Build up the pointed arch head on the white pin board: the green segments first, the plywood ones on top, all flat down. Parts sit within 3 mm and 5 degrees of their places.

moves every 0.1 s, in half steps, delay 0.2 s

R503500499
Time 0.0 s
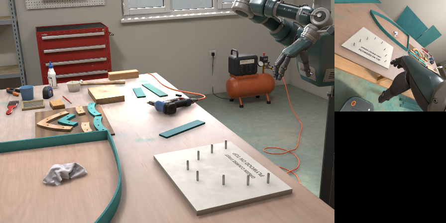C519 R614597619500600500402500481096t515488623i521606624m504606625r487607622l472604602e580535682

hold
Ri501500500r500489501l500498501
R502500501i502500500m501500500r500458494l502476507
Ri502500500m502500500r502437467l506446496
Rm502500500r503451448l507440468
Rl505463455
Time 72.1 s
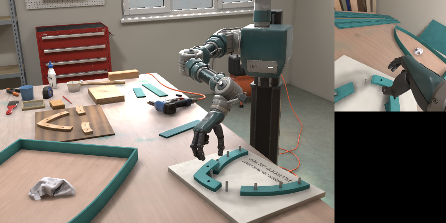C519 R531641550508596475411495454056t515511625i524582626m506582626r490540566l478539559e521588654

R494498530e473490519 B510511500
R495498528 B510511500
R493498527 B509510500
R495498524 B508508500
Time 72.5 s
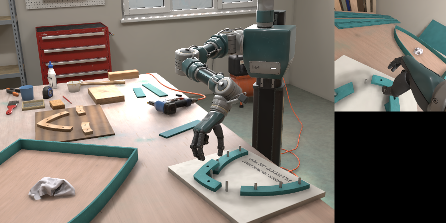C519 R531641550507596474411495454056t515511625i524582626m506582626r490540566l478539559e517587652

R496498520 B507507500
R498500514 B505505500
R499500508 B503503500
hold
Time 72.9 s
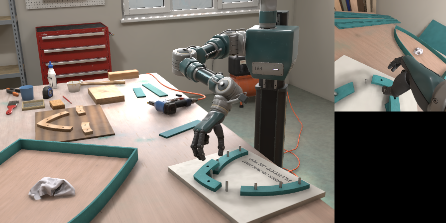C519 R531641550507596474411495454056t515511625i524582626m506582626r490540566l478539559e514587651

hold
hold
hold
hold
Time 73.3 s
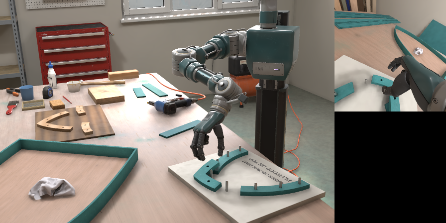C519 R531641550507596475411495454056t515511625i524582626m506582626r490540566l478539559e514587651

R501510498503496497500t500505500i500495500m500495500
R498522495509492495500
R497530490512490492500t500503500i500499500m500499500
R498530488513488490500t501511499i499495499m500495499r500500499l501500499
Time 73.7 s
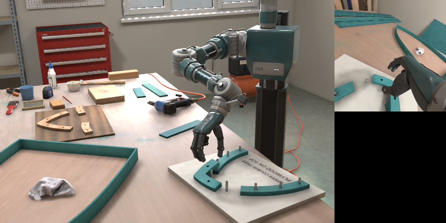C519 R531643550509597477412497452051t515513625i524580626m506580626r490540566l478539559e514587651

R497532490513488490500t500502500i500498500m500498500r499500500l501500500
R497532492512488492500t500499500i500499500m500499500r500500501l500500501
R499528491511490494500i500502500m500502500r500500501
R499522493509492493500
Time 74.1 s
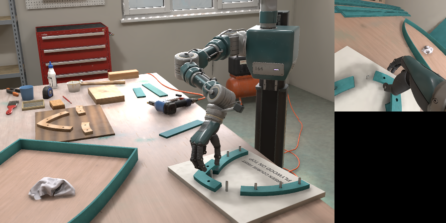C519 R530649548517598486416507446040t516521624i524576625m506576625r490540565l479539559e516590649

R501512498
hold
R501498503
R502498501
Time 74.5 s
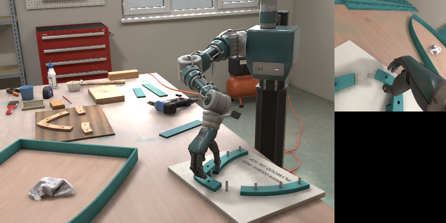C519 R530654546522597494420515442046t515516625i524577625m506578625r490540566l478539560e519593647

R502500501
R499512497502500501500
R495526496
R499528497
R502524501
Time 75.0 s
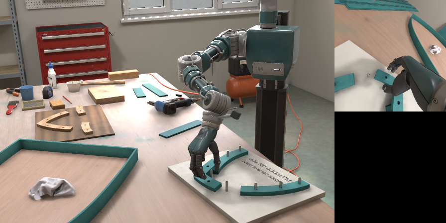C519 R529655546522597494420514442046t515516625i524577625m506578625r490540566l478539560e520593647

R505520504
R505520504
R506512502
hold
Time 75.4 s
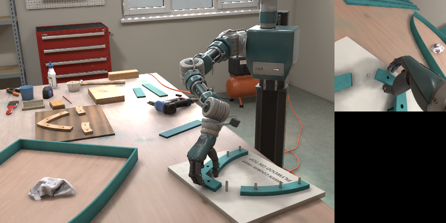C519 R529661546522597494420515442046t515516625i524577625m506578625r490540566l478539560e522596646

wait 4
R501498503
hold
hold
R502498501
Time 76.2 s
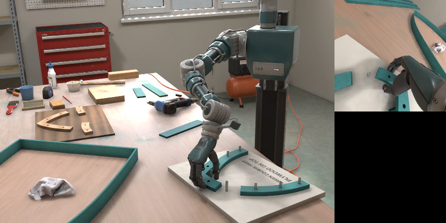C519 R529662546522597494420515442046t515516625i524577625m506578625r490540566l478539560e522597646

hold
Rt500504500i500497500m500498500
Rt500506500i500495500m500495500
Ri500495500
Rt500505500i500495500m500495500
Rt500504500i500495500m500495500
Rt500504500i500495500m500495500
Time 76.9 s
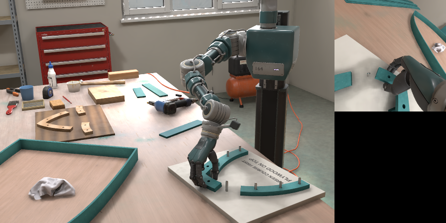C519 R529662546522597494420515442037t515521625i524573625m506573625r490540566l478539560e522597646

Rt500504499i500498500m500499500
Rt501514497i499495499m500496499r500501498l501500498
Rt502522494i499491498m500492497r500500497
Rt502523493i499489497m499490496r500500497l501500497
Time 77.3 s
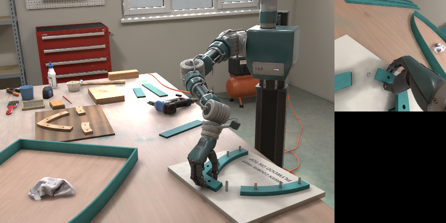C519 R529662546522597494420515442033t515522625i524570626m506570626r490540566l478539560e522597646

Rt502524493i499487497m499488496r500500497
Rr500500497l500500498
Rr500500497l500500498
Rr500500497l500500498
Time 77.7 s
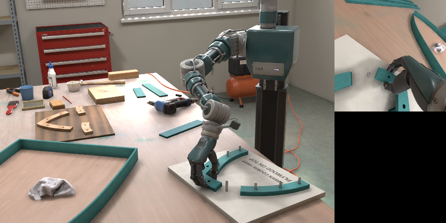C519 R529662546522597494420515442030t515525624i524570626m506570625r490540563l479539557e522597646

hold
Rt501518495i499491497m500491497l500500499
Rt500506499i500497499m500497499r500500501
Rt500499500i500501500m500501500l500500501
Rt500499500i500501500m500501500
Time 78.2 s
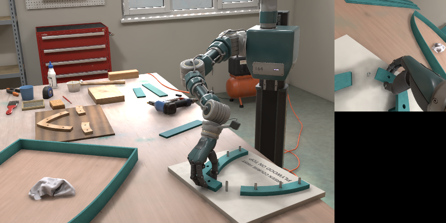C519 R529662546522597494420515442030t515525624i524570626m506570625r490540559l479540554e522597646

Rt500499500i500502500m500502500
Rt500498500i500502500m500502500
Rt500494500i500505500m500505500r500500501l500500501
Rt500495500r500500502l500500502
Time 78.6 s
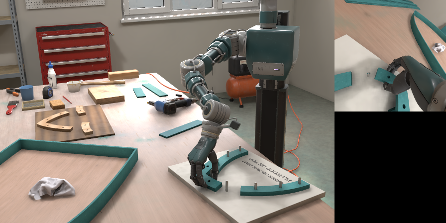C519 R529662546522597494420515442035t515522625i524572625m506572625r490540561l478540555e522597646

Rm500502500l501500503
Rr500500502l501499502
Rr500500502l500500502
Rr500500502l500500502
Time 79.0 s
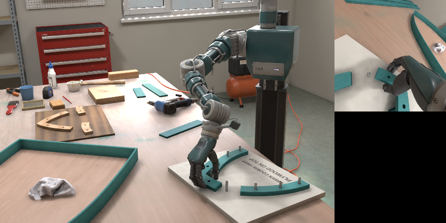C519 R529662546522597494420515442044t515517625i524577625m506576625r490540563l479539557e522597646

Ri499499500r500500502
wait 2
R503504503501498503500
R503510503501496503500
hold
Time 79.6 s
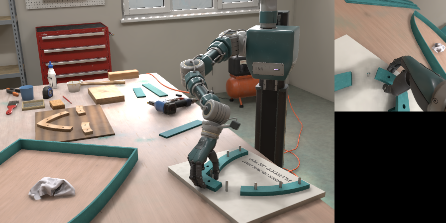C519 R529662546522597494420515442044t515517625i523576625m506576625r491540565l479539560e522597646

hold
Rm500501501
hold
Rt500503500i500497500m500499501
Rt500506500i500495500m500496501
Ri500495500
Rt500505500i500495500m500496500
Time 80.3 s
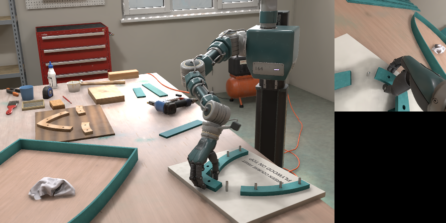C519 R529663546521598495421514441042t515517625i523575625m506575625r491540565l479539560e522598646

Rt500501500i500495500m500495500
Rt500499500i501500500
Rt500502499i500499499m500501500
Rt501513497i499495498m500498499r499501499l500500499
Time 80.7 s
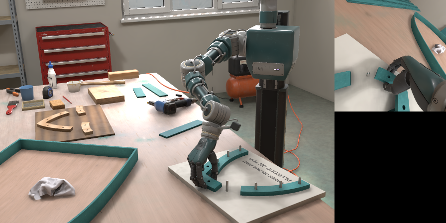C519 R529663546521598495421514441034t515522625i523571626m506571625r491540565l479539560e522598646

Rt502523495i499489498m499494498r500500497l500500497
Rt503527492i499486497m499489497r500500497l501500497
Rr500500497
Rt502525492r500500497l501501498
Ri498486496l501500498
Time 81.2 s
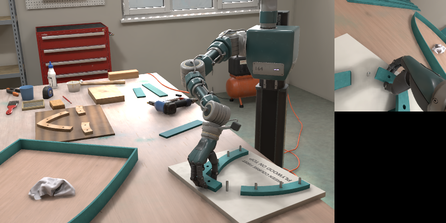C519 R529663546521598495421514441030t515524624i524569625m506570624r490540563l479539557e522598646

Rr500500497l500500498
Rl500500498
R504500501
R504480501r500501498l500501498e499482497
R504456501e494472500
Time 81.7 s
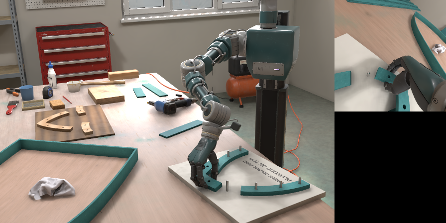C519 R529663546521598495421514441030t515524624i524569625m506569624r490540559l479540554e522598646

R503438503500498500500
R504436501m500488496r499501499l500501499
R512450496499490502500
R521466491496480505500
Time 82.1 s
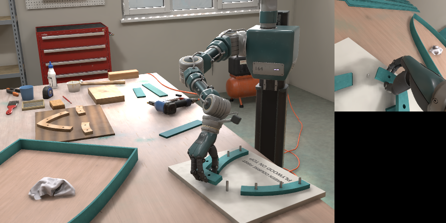C519 R529658546521598495421514440030t514524624i524569625m506570625r491541557l479541552e520593646

R527484487491472505500t504525492r500502499
R530492484489468506500
R532498485491464507500
R533498483490464509500
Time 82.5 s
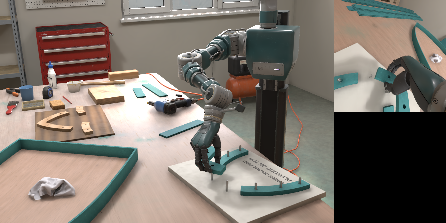C519 R532649545520598495427511432030t514524624i524569625m507570625r490542556l478541551e519590647

R533498483491464507500
R532498485491466507500e506504496
R525498486491474505500e505502498
R519498490492480503500e503502497
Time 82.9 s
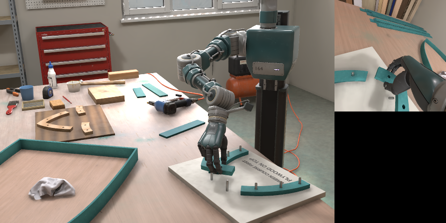C519 R539648540516598492450501414030t515524624i524569625m507569625r490543556l478541551e519592647

R510498496
hold
hold
hold
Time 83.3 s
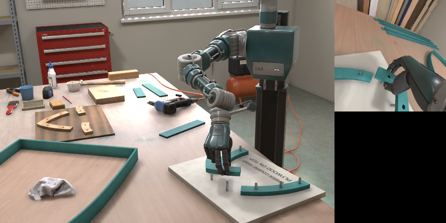C519 R542648538515598489463495407030t515524624i524569625m507569625r490543556l478541551e519592647

hold
hold
R503500503
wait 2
R504500501
hold
R504502501501498503500
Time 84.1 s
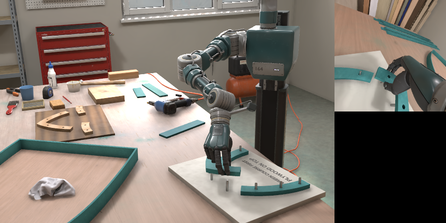C519 R542648538515598489463496407030t515524624i524569625m507569625r490543556l478541551e519592647

R504514500501498507500
R506528496503500510500
R506532496501500507500
R505528498500500504500
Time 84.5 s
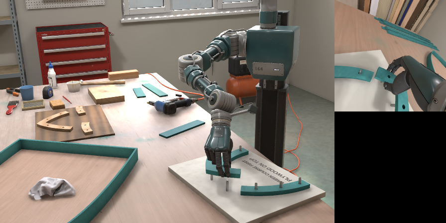C519 R542650538513599490464495407030t515524624i524569625m507569625r490543556l478541551e520592646

R501530503
R503534503
R504538501
R504538501
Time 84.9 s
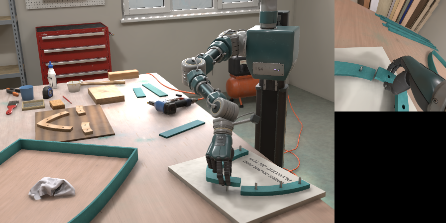C519 R543657537510599491464495407030t515524624i524569625m507569625r490543556l478541551e523596645

R504524501
hold
R503502503
hold
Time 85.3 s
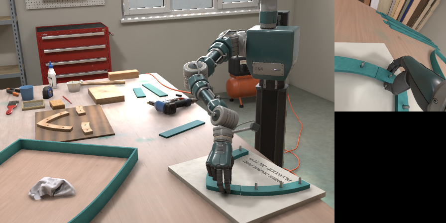C519 R543664537510599491464495407030t515524624i524569625m507569625r490543556l478541551e525600645

R500502504
R494502510500502500500
R484502517500506500500
R478502523502508501500t502524493i498485496m499488495
R472502527502508501500e477494514
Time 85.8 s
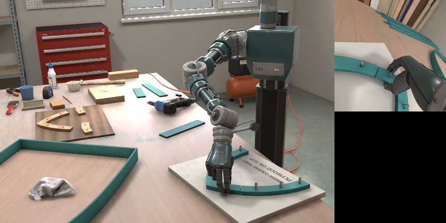C519 R542664538510599490463495407030t516525624i524570625m507570625r490543556l478541551e524600645

R468502530502508501500
R466502529502510501500t500522494i497483496m499486495
R467502528501510503500
R467502528501510503500
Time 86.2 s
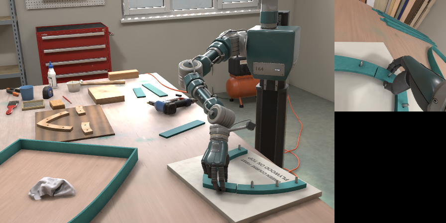C519 R539664541510599490460495409030t517525624i525571626m506570625r490543556l478541551e519599648

R467502528502510501500t499523493
R467502528500510500500
R471502525500508500500
R471502525501508503500
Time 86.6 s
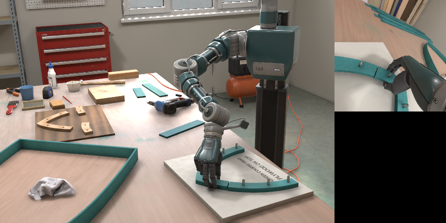C519 R533664546509599490453495412030t517525624i524570626m506570625r490543556l478541551e515598652

R472502526501508503500
R472502526500510500500
R472502526500510500500e483494515
R473502524501508503500
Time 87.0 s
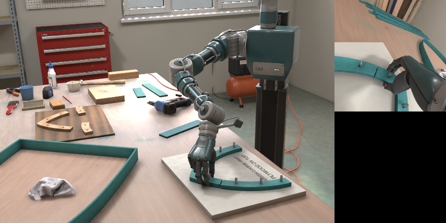C519 R528664550508599489449495414030t517525624i524570626m506570625r490543556l478541551e511598656

R480502518t498524493i498485496
hold
hold
R493502506500502500500
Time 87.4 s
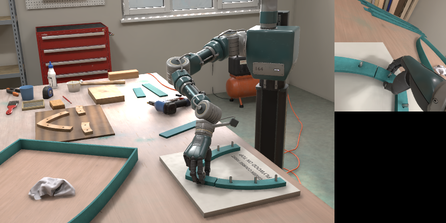C519 R525664553508599489446495416030t516525624i524570626m506570625r490543556l478541551e508597658

hold
hold
hold
hold
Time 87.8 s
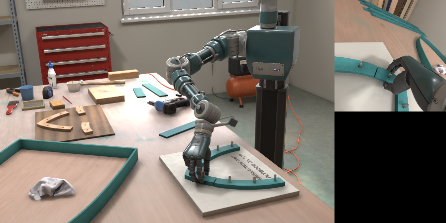C519 R524664553508599489446495416030t516524624i524569626m506570625r490543556l478541551e508597659

hold
R500504504t499514497i499492498m500493498
R504504506t500501500i500499500m500499500
R506504507t500499500i500501500m500501500
Rt500498500i500501500m500501500
Rt500497500i500501500m500501500
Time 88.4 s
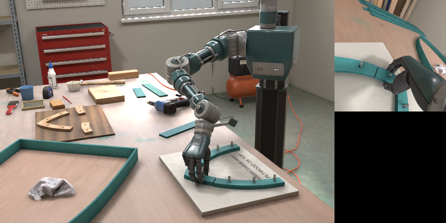C519 R524664554508599489445495416031t516524625i525570626m506570625r490543556l478541551e507597659

Rt500496500i500502499m500502499
Rt500491500i499506499m500506499r500499502l500499502
R504498501t499493500i499503499m500503499l500499504
R504478501t499493500i500501500m500501500
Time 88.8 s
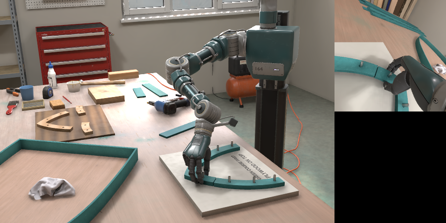C519 R524664554508599489445495416034t516524624i525573626m506573626r490543556l478541551e507597659

R500452504500502500500t500495501m500497501r500500502
R486432514498508499500t500500501i500499501l500500502
R470434527496518498500t500502500i499499500r500497504
R452456539496526498500t500503500r500498504e470476531
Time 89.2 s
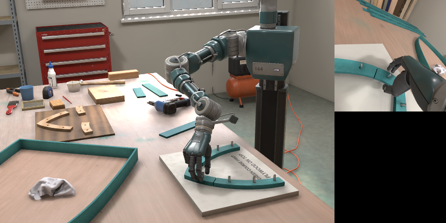C519 R524659554508599489445495417045t515516624i524576625m506576625r490542558l478540555e506595659

R442484548496532498500i500499500r500498504l501500502
R437498550494534498500r500500502
R439502551494536498500r500500502
R439502551494536498500m500501500l500499501
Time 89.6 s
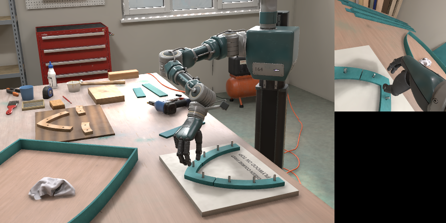C519 R517650560507599486434494425041t515518625i523575625m506574626r490540562l478540557e500591666

R439500551496536499500r500500502e480502539
R436498552496534499500r500501501e481496536
R439498551494534498500l501500501e482500538
R437500550494536498500e485502533
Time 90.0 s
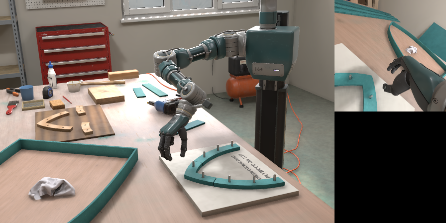C519 R501650572504598480415493448041t515519625i524575626m506575626r490540565l478539559e495592675

R437500550494536498500
R437500550496534499500
R439498551494534498500
R439498551494536500500
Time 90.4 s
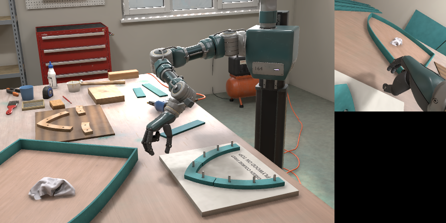C519 R486651582500597475404493472041t515519625i524575626m506575626r490540566l479539559e491592683

R439498551494536500500e491500527
R437500548496534499500e492494525
R441500545496532499500
R455498538496526499500
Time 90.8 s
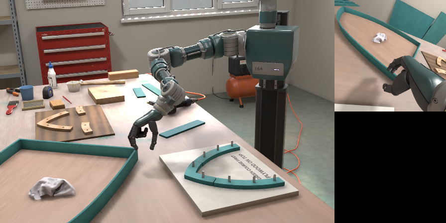C519 R472650592494596472400493498041t515519625i524575626m506575626r490540566l479539560e489593690

R467498528496520499500
R483498515
R498498506500504500500
hold
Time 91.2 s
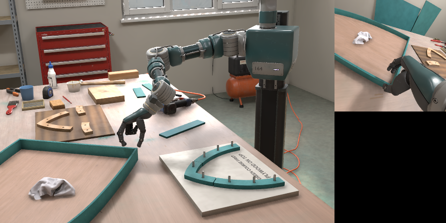C519 R462651599490595471401495516041t515519625i524575626m506575626r490540566l479540560e488592694

R504498500
hold
hold
R503498499
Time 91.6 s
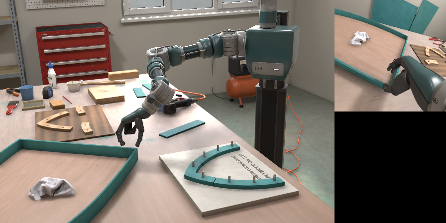C519 R461651601490595471402495520041t515519625i524575626m506575626r490540566l479540560e488592694

R503496499
hold
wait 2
R512512486499506502500t500506500i500494500m500494500
R519528473499510502500
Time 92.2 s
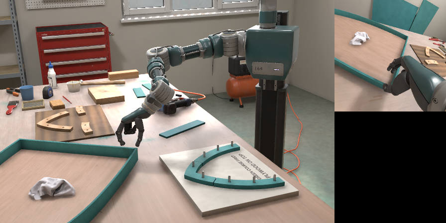C519 R461650600490595471402495520041t515519625i524575626m506575626r490540566l479540560e488592693

R519540475502508501500t500505500i500494500m500494500
R509542489502506501500t500505500i500494500m500494500
R503542499t499505500i500494500m500494500
R504538502t499505500i500493500m500494500e506512496
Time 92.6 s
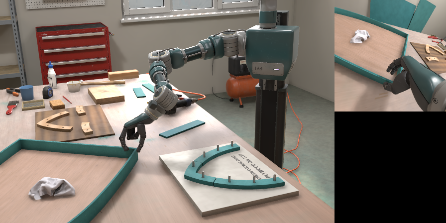C519 R463656596488595472403495524030t516524625i524569626m506569626r490540566l479540560e490595687

R502522501t500505500i500493500m500494500e503504497
Rt500505500i500493500m500494500
Rt500506500i500493500m500494500
Rt500506500i500493500m500494500
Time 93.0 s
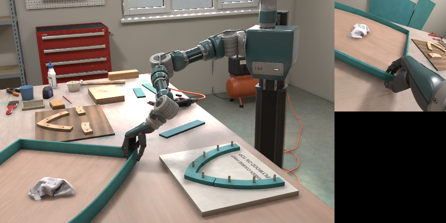C519 R463663596487595472403495526016t515530625i524560626m506561626r490540566l479540560e491598685

Rt500506499i499498499m500494499
R501498509500496500500t500506500i499499499m500499499
R491498527500492500500t501509497i498492497m500495497l500500499
R481498542500490500500t502518493i498487496m499491495r500500497l500500497
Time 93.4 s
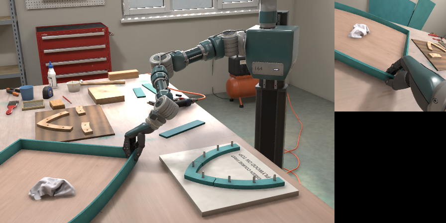C519 R463663596487595472403495526004t515536625i524555627m506555626r490540566l479540560e491598685

R473498550500488500500t502528487i497485494m499488494
R473500551500488500500i497488495m499491496r500500497l500500497
R472498553500488500500t501529487r500500497
R473498551500488500500t501528488m500493496r500500497l501501498
